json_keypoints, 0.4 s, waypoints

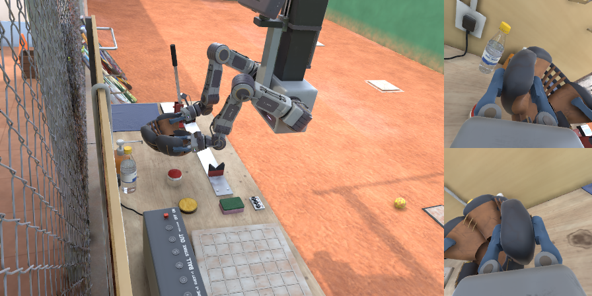R 481 -131 205, 96 14 -25, 8 -97 -21, 44. L 494 80 206, 96 -24 -17, -18 -93 32, 41. Base. Camera 759 1247 999, -31 -77 -55, -95 29 13
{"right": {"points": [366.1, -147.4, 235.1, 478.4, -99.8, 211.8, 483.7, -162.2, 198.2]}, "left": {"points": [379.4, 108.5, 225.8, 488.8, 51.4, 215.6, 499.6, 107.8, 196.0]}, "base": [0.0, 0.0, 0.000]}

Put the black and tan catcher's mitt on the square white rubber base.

{"right": {"points": [364.9, -145.7, 236.0, 477.4, -101.8, 211.9, 482.5, -155.3, 200.7]}, "left": {"points": [381.0, 106.9, 226.7, 491.9, 55.7, 215.0, 500.5, 103.5, 198.8]}, "base": [-22.1, 116.0, 0.149]}
